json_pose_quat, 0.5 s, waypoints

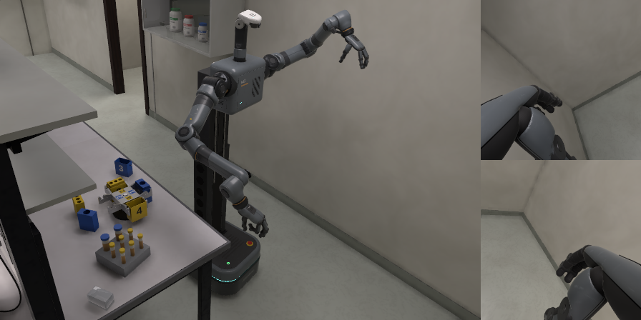R 558 -523 159, -1 0 -100, 95 30 -1, 53, tips 17 12 123, 27 82 125, 6 82 125, -13 40 67. L 506 338 658, 0 0 -100, -100 0 0, 96, tips 17 13 122, 29 -106 123, 6 -107 125, -18 -107 121. Base. Camera 1185 -1545 1238, -49 70 -53, 79 60 6
{"right": {"position": [0.558, -0.523, 0.159], "rotation": [0.006, -0.593, -0.805, 0.004], "gripper": 0.053, "thumb": [0.017, 0.012, 0.123], "index": [0.027, 0.082, 0.125], "middle": [0.006, 0.082, 0.125], "ring": [-0.013, 0.040, 0.067]}, "left": {"position": [0.506, 0.338, 0.658], "rotation": [0.001, 0.707, -0.707, 0.001], "gripper": 0.096, "thumb": [0.017, 0.013, 0.122], "index": [0.029, -0.106, 0.123], "middle": [0.006, -0.107, 0.125], "ring": [-0.018, -0.107, 0.121]}, "base": [0.000, 0.000, 0.000]}

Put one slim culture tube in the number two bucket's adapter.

{"right": {"position": [0.557, -0.526, 0.158], "rotation": [0.007, -0.593, -0.805, 0.003], "gripper": 0.054, "index": [0.026, 0.081, 0.125], "middle": [0.006, 0.081, 0.125]}, "left": {"position": [0.506, 0.335, 0.658], "rotation": [0.001, 0.707, -0.707, 0.000]}, "base": [0.063, -0.008, -0.272]}
